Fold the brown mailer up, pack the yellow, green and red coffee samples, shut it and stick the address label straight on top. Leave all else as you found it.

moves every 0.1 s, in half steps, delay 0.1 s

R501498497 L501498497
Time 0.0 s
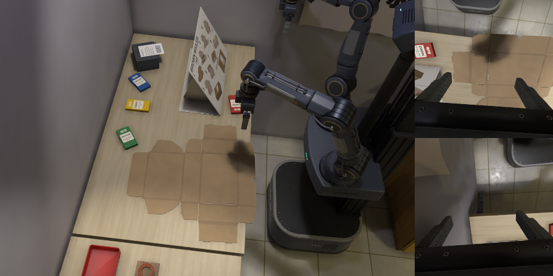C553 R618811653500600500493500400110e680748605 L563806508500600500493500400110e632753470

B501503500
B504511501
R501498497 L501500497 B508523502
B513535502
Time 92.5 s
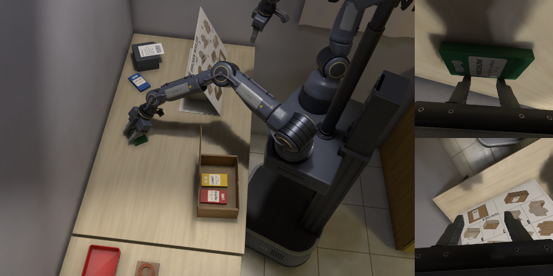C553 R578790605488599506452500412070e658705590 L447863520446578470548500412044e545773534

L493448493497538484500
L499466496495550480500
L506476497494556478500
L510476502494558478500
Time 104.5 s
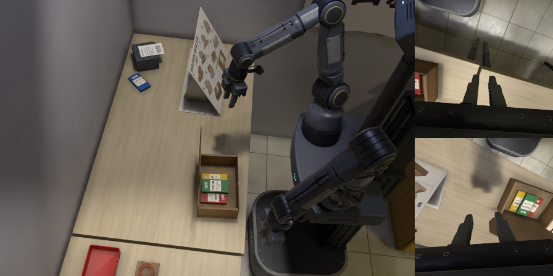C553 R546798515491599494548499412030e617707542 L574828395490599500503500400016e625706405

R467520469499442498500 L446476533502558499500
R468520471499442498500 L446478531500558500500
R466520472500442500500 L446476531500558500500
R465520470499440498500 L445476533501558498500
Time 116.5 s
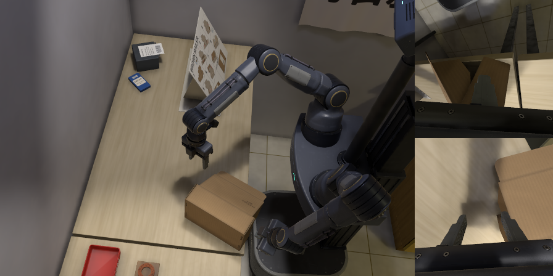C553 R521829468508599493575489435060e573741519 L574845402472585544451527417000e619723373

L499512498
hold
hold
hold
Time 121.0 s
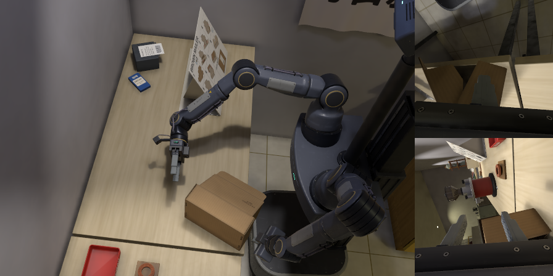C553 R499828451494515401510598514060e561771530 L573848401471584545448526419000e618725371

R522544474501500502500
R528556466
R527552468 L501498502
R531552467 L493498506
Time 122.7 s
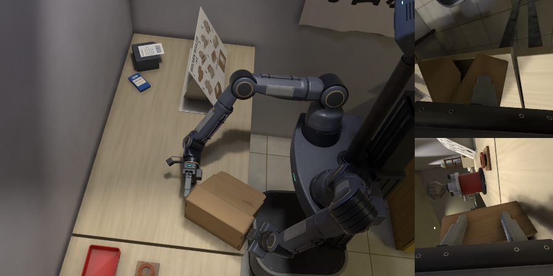C553 R512847438493515401509599515060e560780525 L568848404471585544449526418000e614726373

R510498491502498499500 L491498504
R497494472513496493500 L478492487
R484488455523496486500 L465486468
R483484451528496482500 L462482466
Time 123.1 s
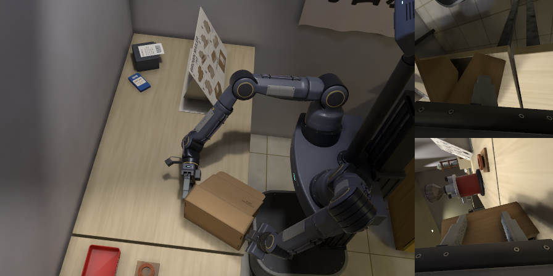C553 R509846434493523403514597522060e560777520 L565847401472585544449526418000e613725374

R488486462530496480500 L467482478
R496486478530496480500 L478484493
R503486489531498477500 L484486502
R507486496529500478500 L489486507501502504500
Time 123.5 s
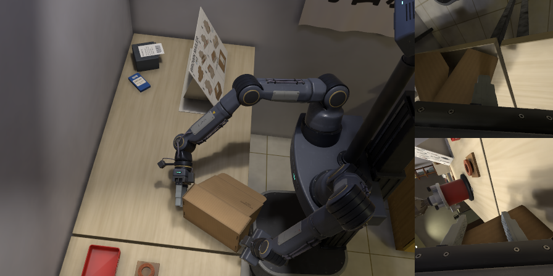C553 R505844430498545411526586543060e563769508 L561844396472585544449526418000e613724375

R510486497527502478500 L489486507
R511488501526504479500 L489488507501504502500
R512490507524506479500 L486492508499508502500
R514494523522512480500 L483492513497516505500
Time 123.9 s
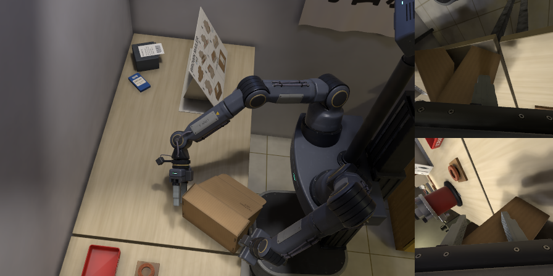C553 R505842432502562421538572558060e567763501 L559842396472585544446524419000e613723376

R520494536518518481500 L480494520498520507500
R520494528511514487500 L486494518497514505500
hold
hold
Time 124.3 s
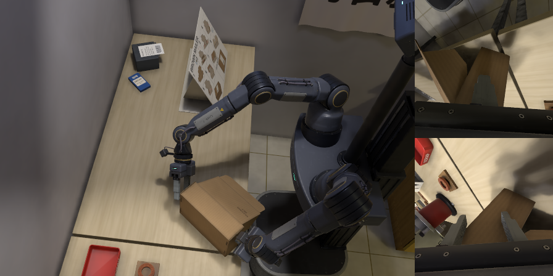C553 R506841438499569428548563561060e569757501 L557842398475586544439521424000e611723377

hold
R496500507 L504498501
R485498521497500497460 L513496493502502501500
R487488528497508497460 L510488489501508502500
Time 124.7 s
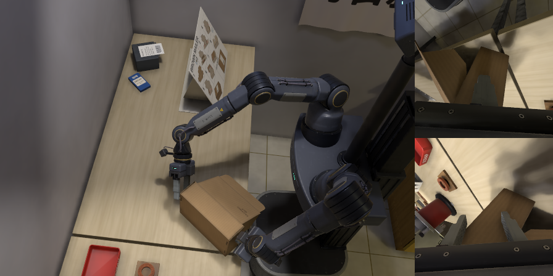C553 R505841440501569428548563561060e568758501 L558842397475586545438522424000e612723377

R504476522497512497460 L501478489499514502500
R513468511499510496500 L497470495501512502500
R512468505499504498460 L498468499
R509478502500502500460 L498478501
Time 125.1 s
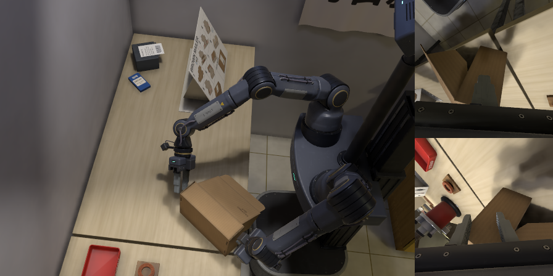C553 R506836442497568427553563557029e570752504 L557836395477585547433521429000e614721378

R508490498500500500472
hold
R504498499e497502505
R508498498 L498498507
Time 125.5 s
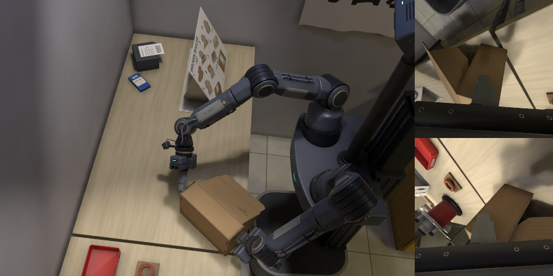C553 R507835442498568427554563557000e570751504 L557836395477585547433521429000e614721379

R513498495 L493498512
R516498490 L489498513
R516498492 L489498513
R519498503500504500500 L490498519499506502500
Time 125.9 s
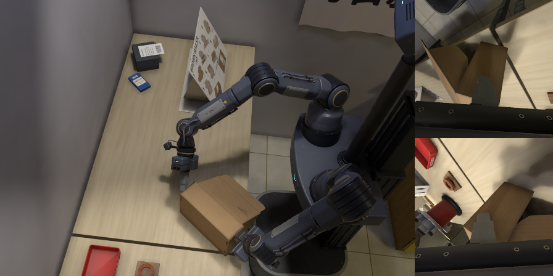C553 R508835441496569427554563556000e571749504 L555836397478586546433521429000e613721379

R525498516499508498500 L491496527499510504500
R534498535499512496500 L491496535497516505500
R540500550499516496500 L488496542498522507500
R545500561499522496500 L484498550498526507500
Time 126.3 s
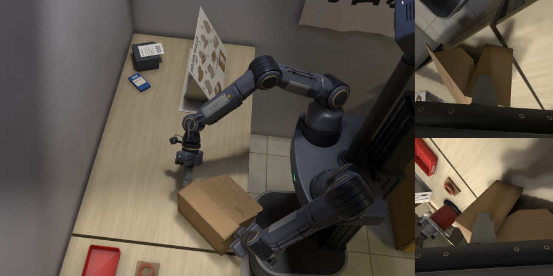C553 R511835450489569429559562551000e574742509 L555836401481587546426518436000e611721380

R549498568499526496500 L483498554498528509500
R550498572499526496500 L482498556498530509500
R550498572499526496500 L484496558498530509500
R549500568499524496500 L482496556498530509500
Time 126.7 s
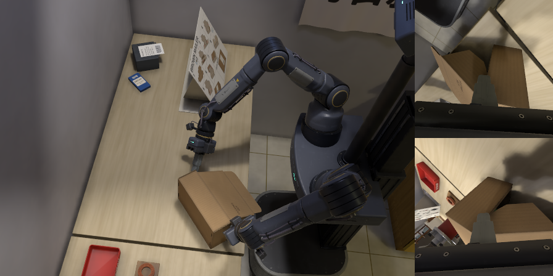C553 R519835465475570433569561538000e579732520 L552836410487587547414513451000e607722382

R551500567499526496500 L482498558499530511500
R550500566499526496500 L481498561501532510500
R550498564498526494500 L479496563501532510500
R549498562499526496500 L480496565500530508500
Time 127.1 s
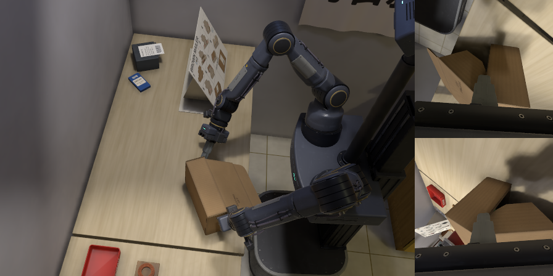C553 R528835481464571440577559524000e585725532 L548836420492588547405507470000e602724384

R546500558497526497500 L480496565501530510500e467510523
R542500551497522497500 L481498563503528510500
R539500546497520497500 L482498558502526508500
R531498533499516498500 L486498551502520506500
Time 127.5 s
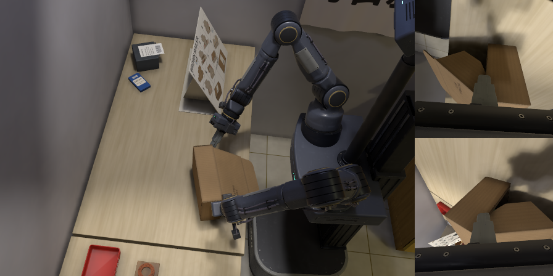C553 R536835494455572447581558509000e591721538 L544836430496588547401502488000e596725388

R524498521499512498500 L490496540503516505500
R514498505 L497496528
hold
L501498512502502501500
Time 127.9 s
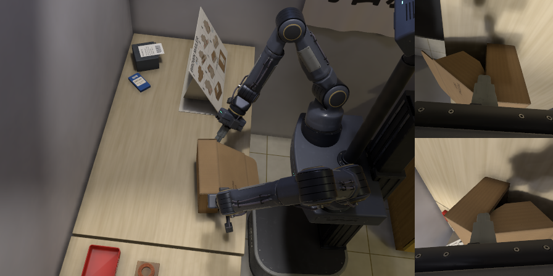C553 R538835498452573451582557503000e593719538 L542836434498588548400500495000e594726390

R503500489
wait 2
R502498501498496501540 L504496499502502501540
R501498512498496499540 L503496489504502499540
R495498514495496489540 L496498486506502498540
